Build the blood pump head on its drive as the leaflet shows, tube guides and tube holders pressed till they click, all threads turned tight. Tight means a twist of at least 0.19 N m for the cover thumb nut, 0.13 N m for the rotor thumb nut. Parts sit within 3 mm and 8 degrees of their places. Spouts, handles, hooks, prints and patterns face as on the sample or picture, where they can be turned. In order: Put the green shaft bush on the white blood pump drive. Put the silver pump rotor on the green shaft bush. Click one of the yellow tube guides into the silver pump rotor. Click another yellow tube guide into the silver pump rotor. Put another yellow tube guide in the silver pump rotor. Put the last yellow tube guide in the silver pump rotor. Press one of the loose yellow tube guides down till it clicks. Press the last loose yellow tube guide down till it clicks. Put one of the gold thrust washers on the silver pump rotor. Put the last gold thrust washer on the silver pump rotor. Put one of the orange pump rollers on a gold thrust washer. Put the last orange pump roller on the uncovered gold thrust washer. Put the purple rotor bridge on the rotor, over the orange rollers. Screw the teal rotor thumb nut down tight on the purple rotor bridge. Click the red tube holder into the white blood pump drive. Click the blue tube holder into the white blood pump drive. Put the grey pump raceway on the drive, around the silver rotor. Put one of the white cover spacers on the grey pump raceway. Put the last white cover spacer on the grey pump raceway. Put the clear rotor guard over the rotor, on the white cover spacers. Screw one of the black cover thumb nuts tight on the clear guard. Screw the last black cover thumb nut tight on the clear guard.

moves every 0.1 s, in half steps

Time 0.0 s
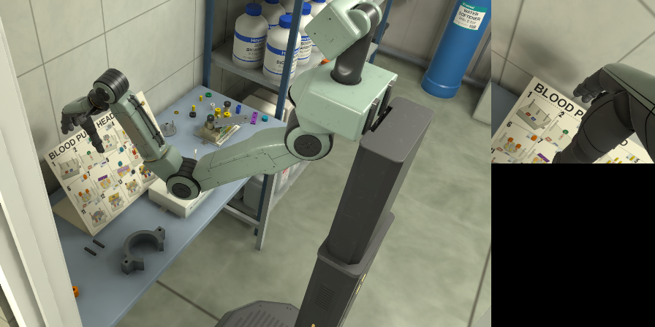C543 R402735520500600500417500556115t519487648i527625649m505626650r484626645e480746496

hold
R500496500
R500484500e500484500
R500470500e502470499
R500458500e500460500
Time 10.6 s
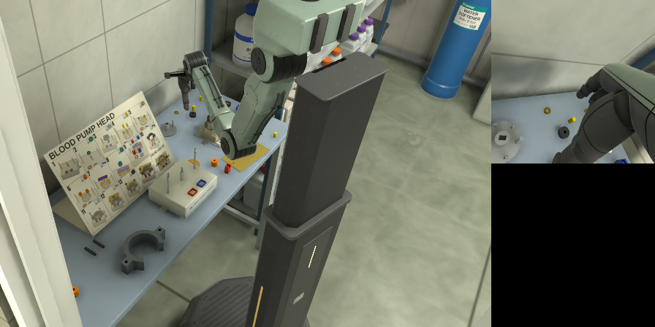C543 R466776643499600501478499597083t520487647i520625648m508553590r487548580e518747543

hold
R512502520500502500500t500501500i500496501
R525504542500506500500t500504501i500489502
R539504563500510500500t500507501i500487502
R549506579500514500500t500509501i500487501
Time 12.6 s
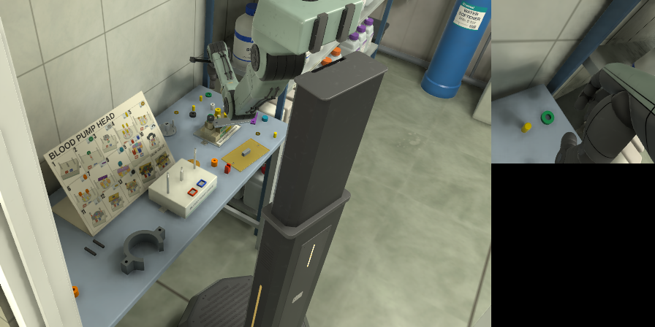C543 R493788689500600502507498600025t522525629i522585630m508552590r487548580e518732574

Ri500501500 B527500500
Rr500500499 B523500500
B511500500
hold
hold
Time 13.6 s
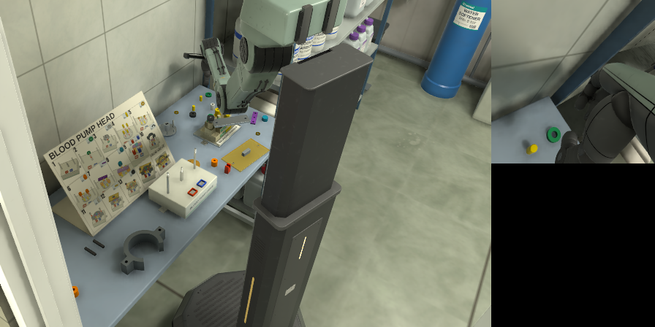C543 R487789695500600502507498600025t522526628i522587630m508552590r487548579e512732580

hold
hold
R504502493
R510502485
R511508483
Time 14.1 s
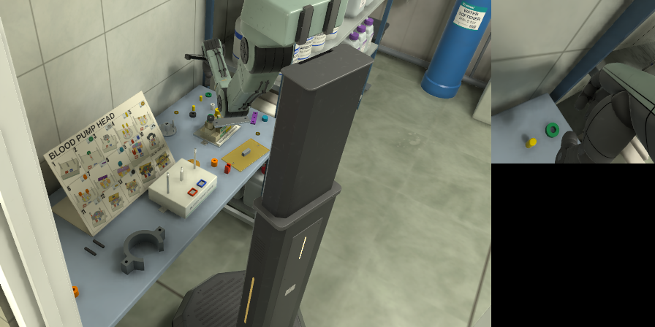C543 R488789693500600502507498600025t522526628i522587630m508552590r487548579e513734578

R507510488
R502508494
hold
hold
hold
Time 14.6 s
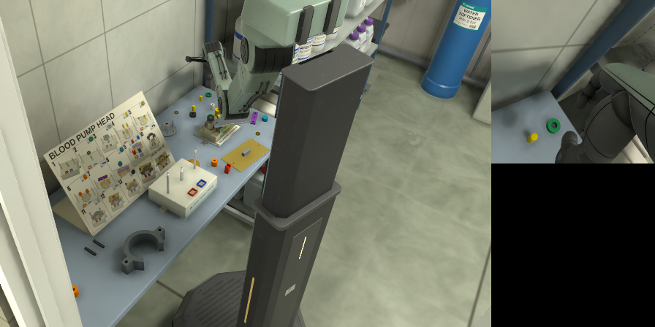C543 R489791692500600502507498600025t522526628i522587630m508552590r487548579e513735577

R502516507
R505536517
R505552525
R504560529
R504558524
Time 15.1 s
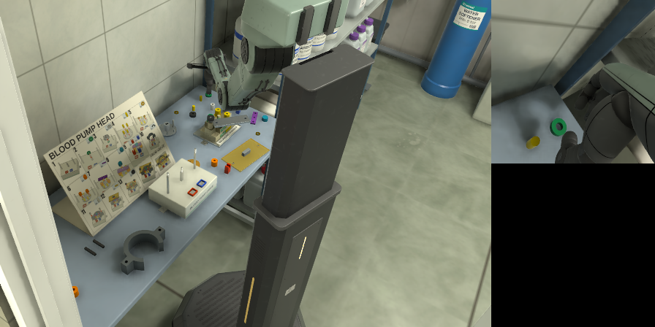C543 R490803697500600501507499600025t522526628i522587630m508552590r487548579e513730583

R501544514
R501524506
R500508500
hold
hold
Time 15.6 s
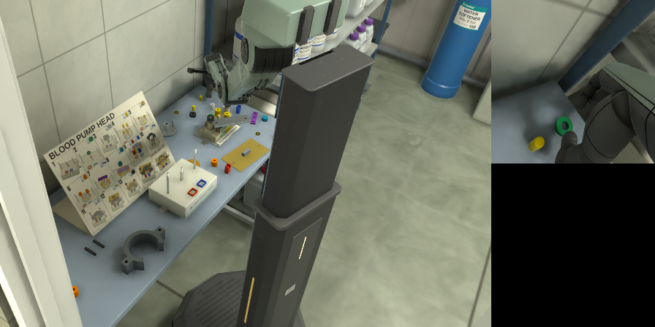C543 R490808699500600502507498600025t522526628i522587630m508552590r487548579e512727587

R497510497i500499500
R495520496
R497520497
R498516499
R498510499
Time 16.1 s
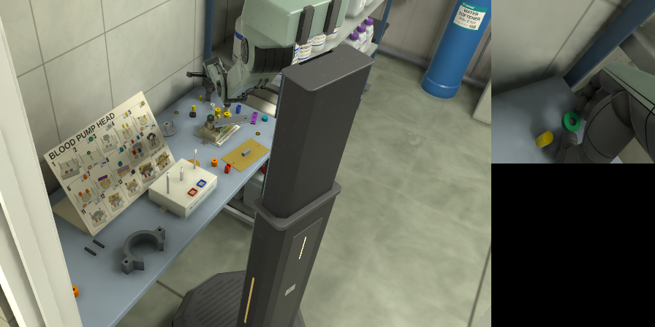C543 R490812698500600502507498600024t522526628i522586630m508552590r487548579e512726588

hold
hold
hold
R500500500
R500504500
R502506501
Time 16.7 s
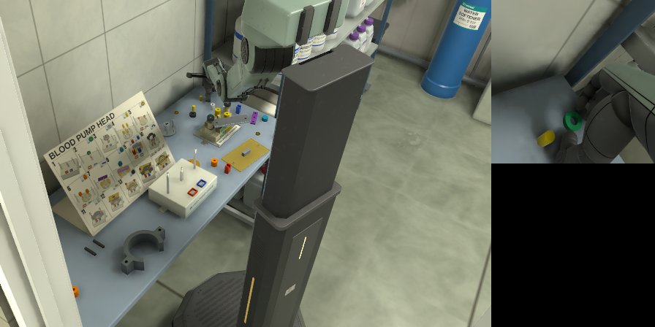C543 R490813698500600502507498600024t522526628i522585630m508552590r487548579e511725588

R502504501
R500504500t501501501i500501501
hold
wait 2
Rt501502500i500499500
R500506497t500505500i500495500
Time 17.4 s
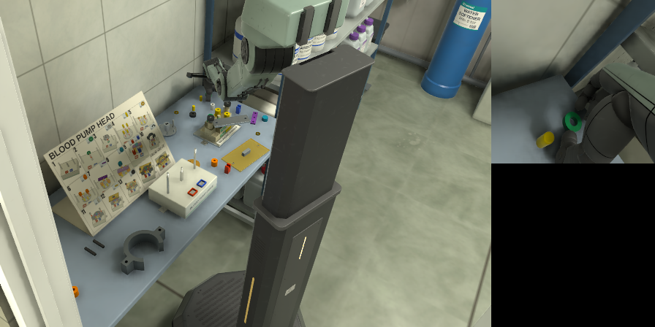C543 R490813698500600502507498600022t522527629i523585630m508552590r487548579e511725589

hold
R500508497i501495500
Rt500502500i500496500
Ri500496500
Rt500502501i500496501
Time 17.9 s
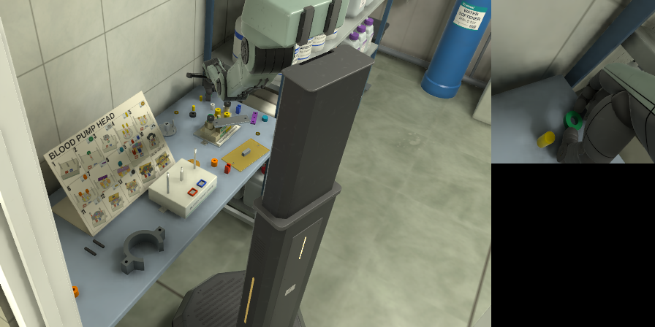C543 R490813698500600502507498600015t522532628i523578630m508552590r487548579e511725589

Rt500500501i500501501
Rt500501500i500499500m500500499
Rt501503499i501497499m500500496r500500497
R501508498500502497500t501505498i501495498r500500496
Rm500500496
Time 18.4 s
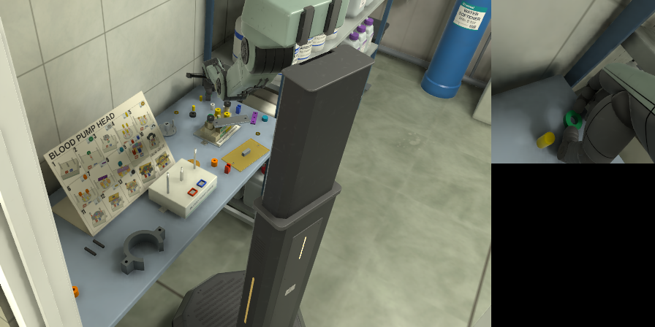C543 R490813698501600502508497600012t522534628i524577630m508552586r487549576e511724589

Rt500505499i500494499m500500496r500500497
Rm500500496r500500497
Rm500500496r500500497
R500506497m500500496r500501497
R501498498m500500496r500501497
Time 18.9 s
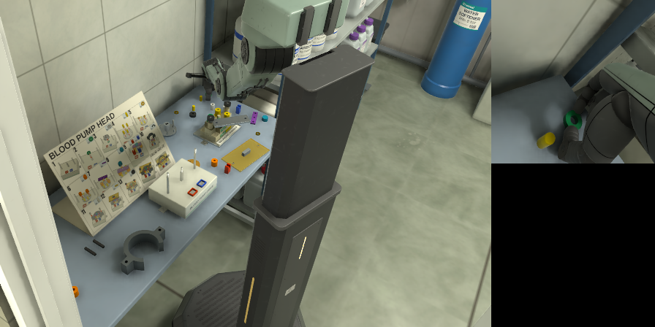C543 R490813698501600502508497600012t522534629i523577630m508553580r487549572e511724589

R500490497
R499478494500498500500i501494497m500501497r500501497
R496468489
R491464477500494500500
R485462465499488502500m500501499r500502499
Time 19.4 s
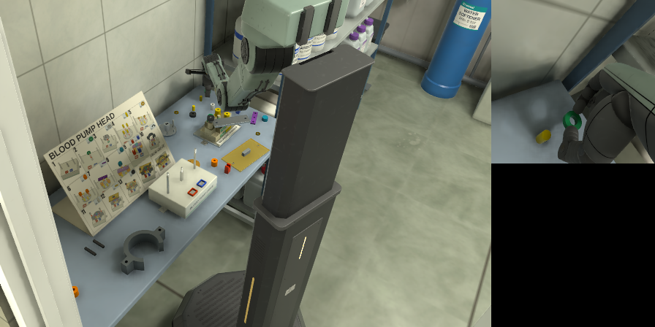C543 R488806694501600502504498600012t522534629i523577630m508554576r487550568e512730583

R483462455499484502500
R479462444500478500500
R475464436500474500500
R471464428498472499500
R468462419497470500500
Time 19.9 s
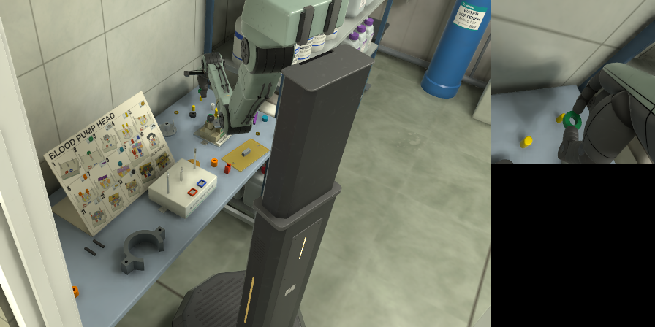C543 R481795677500600503481497598013t522534629i523577630m508554576r487552568e515741566

R464464414499468502500
R464466414499466502500
R464468414497466500500
R464468414497468500500
R464470411497468500500
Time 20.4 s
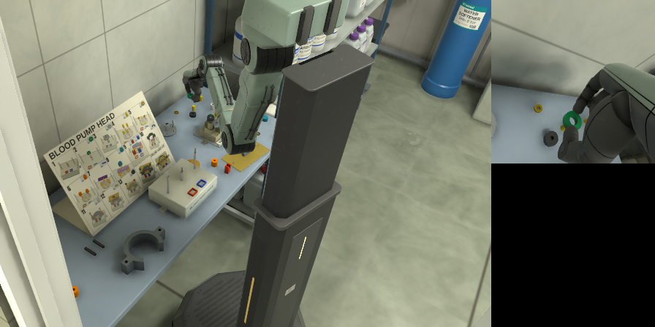C543 R472785653499600503452497588013t522534629i523577630m508554576r487552568e518748549

R464470411497466500500
R464472411497466500500
R464474411497468500500
R464474411499468502500
R463472413499466502500
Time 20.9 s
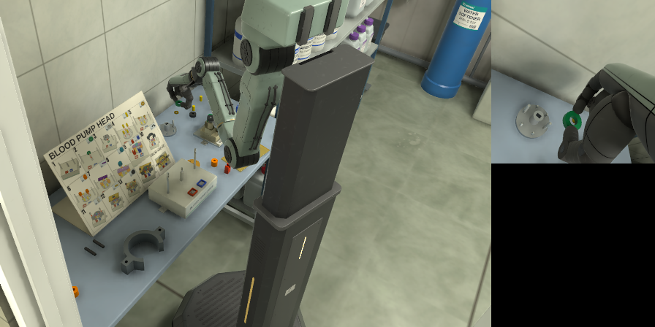C543 R462777628499600503427497568013t522534629i523577630m508554576r487552568e521751537

R464474414497468500500
R465478417497474500500
R470482432497482500500
R479486449497490500500
R489492473
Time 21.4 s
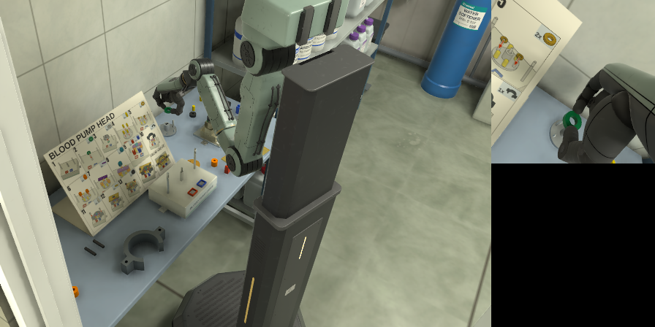C543 R454771609498600502416497554013t522534629i523577630m508554576r487552568e523752530

R495500491
hold
hold
hold
B495500500
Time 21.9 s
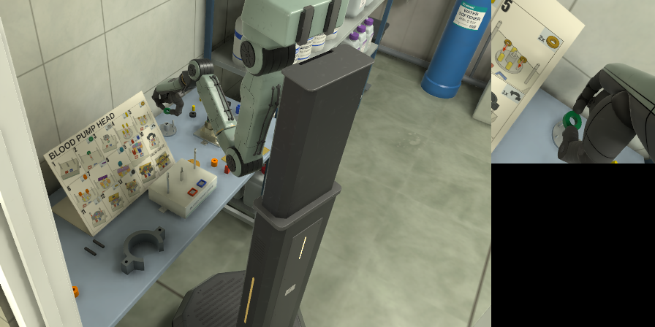C543 R454772609498600501416498554013t522534629i523577630m508554576r487552568e523752529

B484500500
B471500500
B461500499
B453500499
B448500499
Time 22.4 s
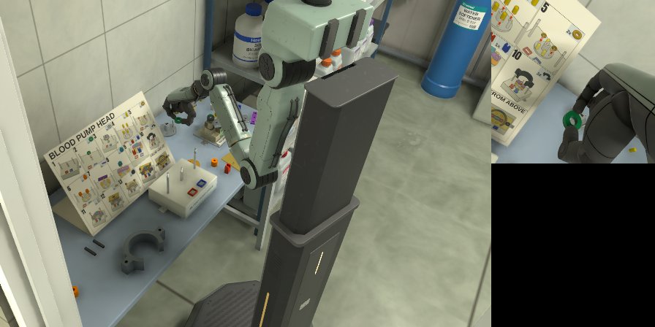C543 R467772594498600501416498554013t522534629i523577630m508554576r487552568e534752516

B448500500
B451500500
B457500499
B466500499
B478500500
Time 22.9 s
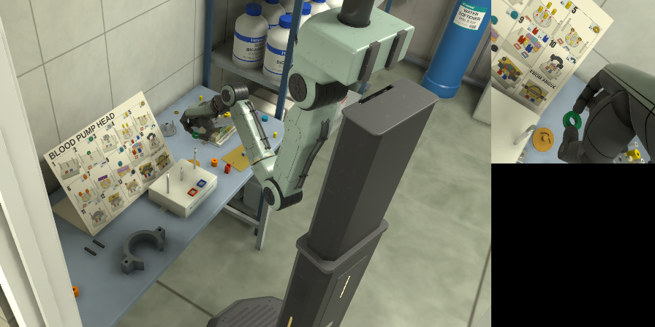C543 R483771575498600502416497555013t522534629i523577630m508554576r487552568e551752497

B491500500
hold
hold
hold
hold
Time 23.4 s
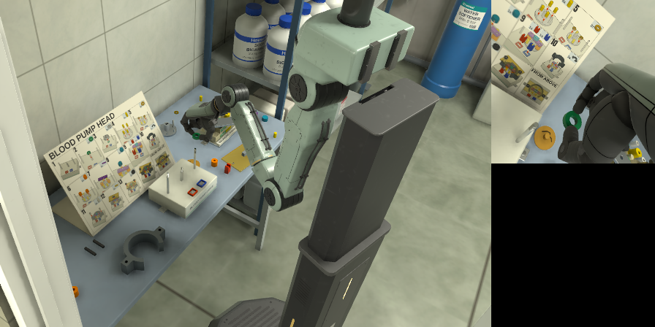C543 R483772576498600501416498555013t522534629i523577630m508554576r487552568e553752496

hold
hold
hold
R495486491500496500500
R490470474500490500500
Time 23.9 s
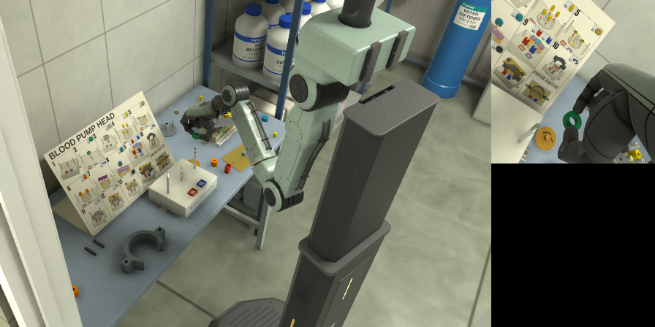C543 R483769574498600502415497553013t522534629i523577630m508554576r487552568e553752496

R480470448500484500500
R468482425500478500500
R464498414500474500500
R463512413500472500500
R466532421497472500500t501505497i501495498
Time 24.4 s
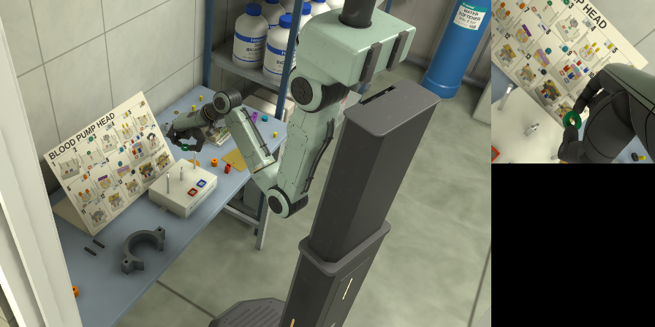C543 R474768552498600502405498532013t522534629i523577630m508554576r487552568e555752490

R473546435497476500500
R486552460499484502500
R494546485499492502500
R498528496
hold
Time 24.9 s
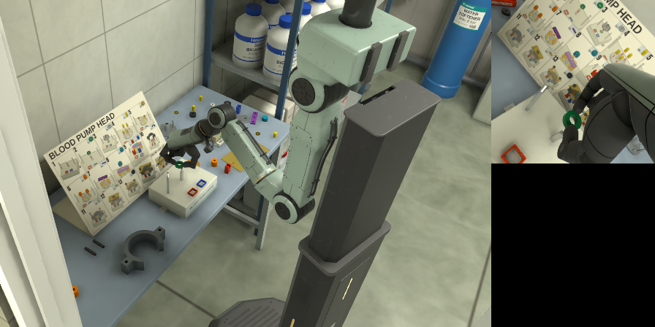C543 R471779545498600501402498522012t523535628i524577630m508554576r487552568e559752486

hold
hold
R508502506502498501500
R514504511502496501500
R509512508
R503520503
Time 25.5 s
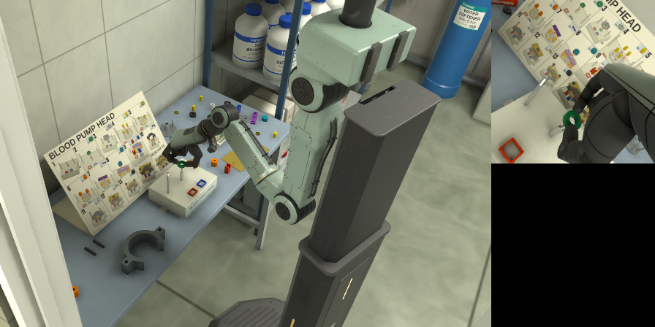C543 R473780547497600501402497520012t523535628i524577630m508554576r487552568e560752485

R500524500
R500522500
R500520500
R500516500
R500512500
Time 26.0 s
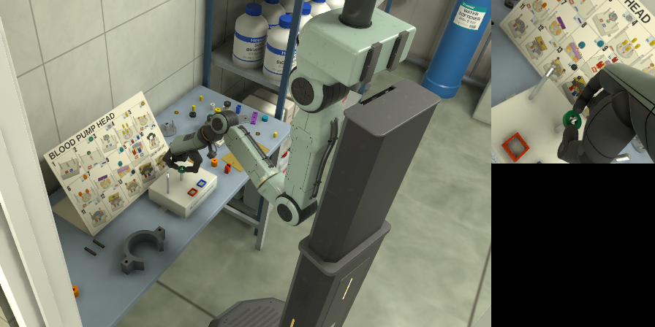C543 R473786547497600501402497520012t523535628i524577630m508554576r487552568e561752484

R500510500
R500510500
R500510500
hold
hold
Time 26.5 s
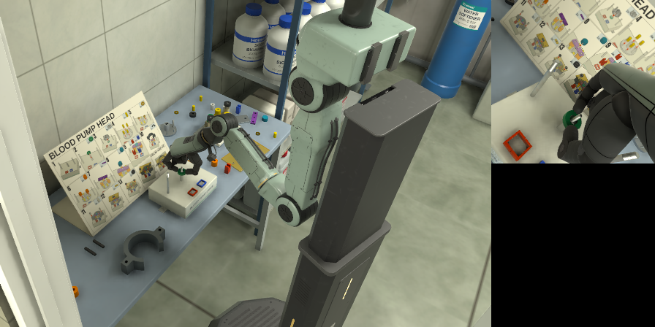C543 R473788547497600501402497520012t523535628i524577630m508554576r487552568e562752483

hold
R500508500
R500518500
R500522500
R500522500
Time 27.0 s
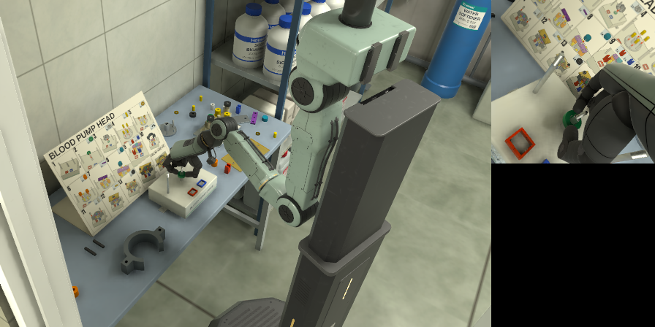C543 R473792547497600501402497520012t523535628i524577630m508554576r487552568e562752483

R500520500
R500518500
R500512500
R500510500
R500510500
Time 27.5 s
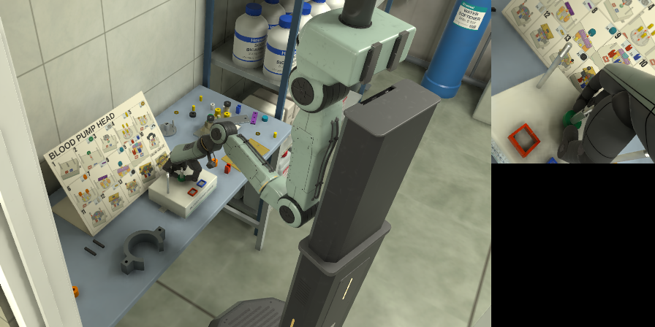C543 R473796547497600501402497520012t523535628i524577630m508554576r487552568e563752482

R500508500
R500504500
R500502500t499504498
hold
hold
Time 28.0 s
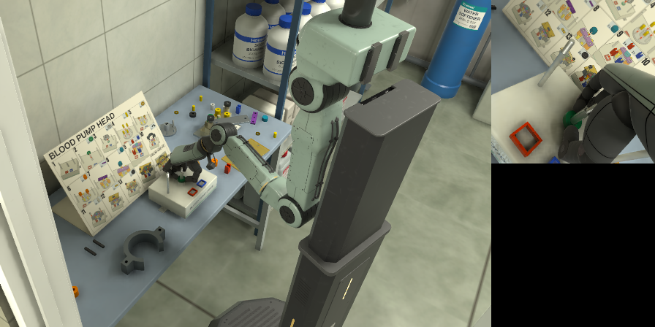C543 R473797547497600501402497520012t522535628i524577630m508554576r487552568e563752482

R500500500t500503499i501496499
Rt500501500i500498500
Rt501500500i499500500
Rt501499500i500501500
R500498500i500501499
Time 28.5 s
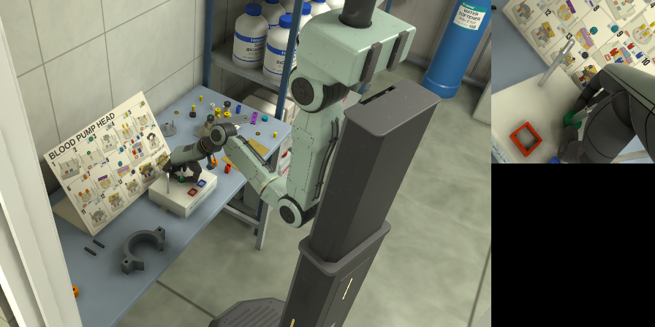C543 R473797547497600501402497520014t523534629i523579631m508554576r487552568e563752482

R500496500t500498499i500501499
Rt500496500i500503499
R500494500t499493500i499506500m500499504r500498503
R500476500t499496500m500498508r500497507
R500456500t500498500m500498509r500497508
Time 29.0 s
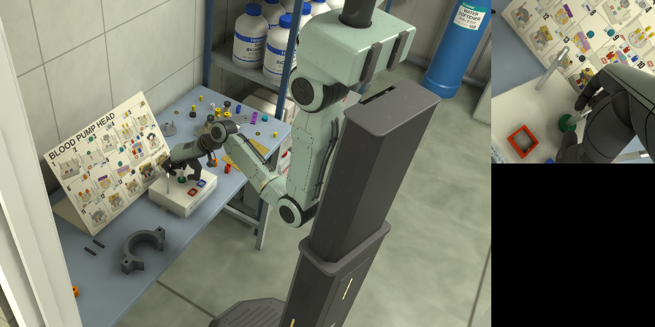C543 R473793547497600501402497520023t522527629i522585630m508553582r487549573e563752482

R500446500m500499508r500499507
R500450500m500500505r500499505
R500472500m500500504
R500492500r500500502
hold
hold
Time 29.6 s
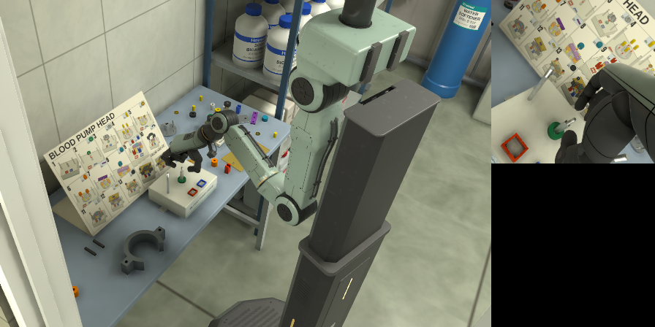C543 R473785547497600501402497520023t522527629i522585630m508552589r487549579e561752484

hold
Rt500498504i499504506
Rt500488515i497516516
Rt502474520i497530518
Rt498466513i499532509
Rt498473503
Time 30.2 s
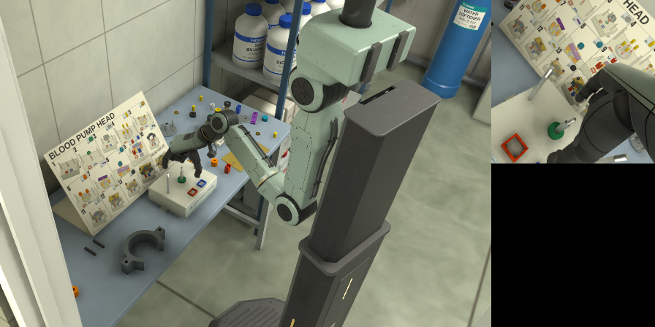C543 R473785547497600501402497520071t522496649i519620649m508552590r487549579e561752484

Rt497486499i501509499
hold
hold
hold
R502476501t500505501i500498501
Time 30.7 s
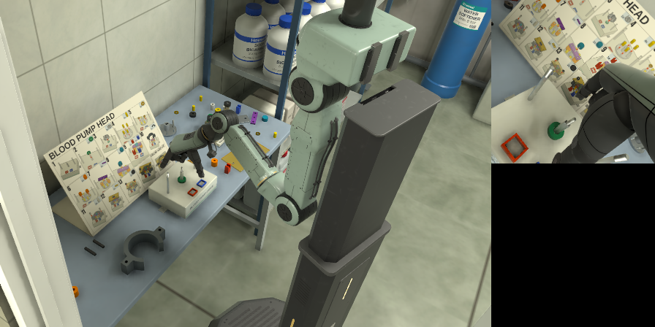C543 R473784547497600501402497520082t520488648i520625648m508552590r487549580e561752484

R502452507t500509501i500495502
R504436521498504499500t500511501i500492502
R508430538498508499500t499511500i499490501
R509434559498508499500t499510500i499491500
R509444574498510499500t500510500
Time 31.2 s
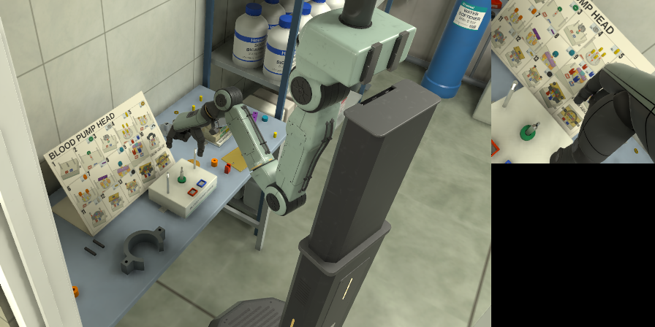C543 R474768555497600501403497525060t519503649i519612651m508552590r487549579e554752492

R507460590498510499500t500510500i500494499
R501474601501510498500t500511500i500492500
R494488606501510498500t500510500i501490500
R488500604501510498500t500509500i500490500
R481512603501512498500t500509500i500490500
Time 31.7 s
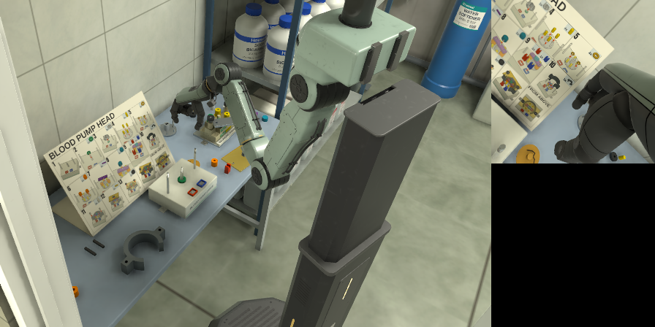C543 R473762585499600500406499535036t520520649i519597650m508552590r487549579e543748513

R475520601500512500500t500508500i500490500
R469526596500510500500t500508500i500489500
R463534593503510500500t500502500i500494500
R458540590503512500500t500503500i500494500
R453544583503512500500t500502499i500496499
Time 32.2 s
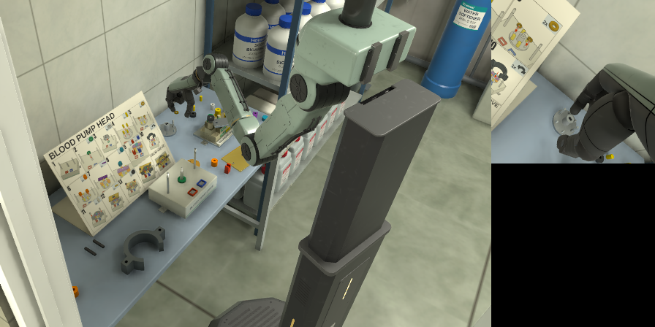C543 R464771612500600499411500545022t519528649i520585650m508552589r487549580e534740530

R452550575503510500500t501507499i501492499m500500498r500500498
R453554567503510500500t500499500i500499500m500501500r500500501
R455558556504510501500t500502500i500497500m500501500r500499500
R458562543503508503500t500498500i500501500m500500501r500500501
R465562531502506501500m500500501
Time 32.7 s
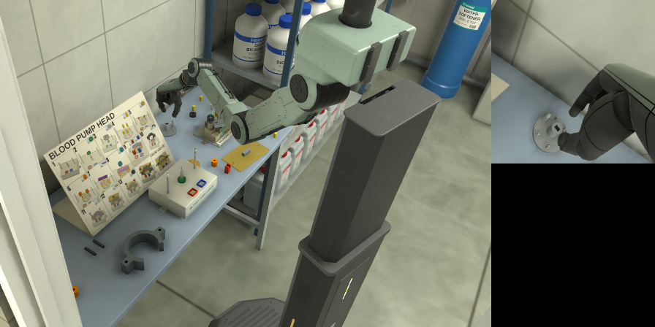C543 R452787628500600498414501552018t520530648i520582650m508552589r487548580e525730543

R479558516
R491544505
R497522500
hold
hold
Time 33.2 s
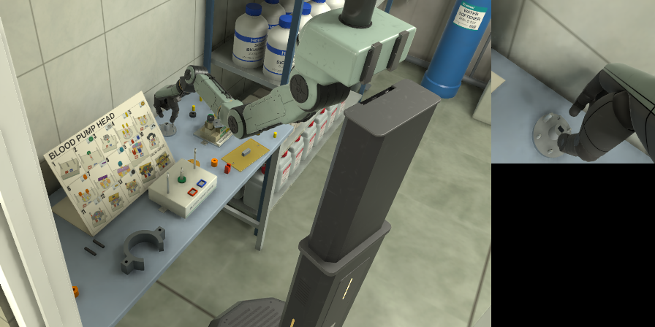C543 R450794630500600499415500553019t520529648i520582650m508552590r487549580e522727546

hold
R498512499503502500500
R500524500
R501530498500502500500
R500528500
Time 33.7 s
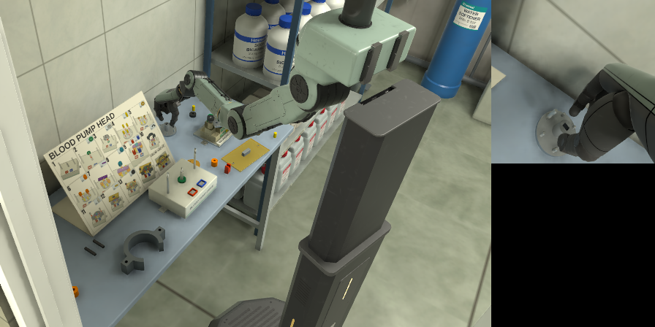C543 R450799630500600500416500554019t520529648i520582650m508552590r487549580e522727545

R500526500
R500520500
hold
hold
hold
hold
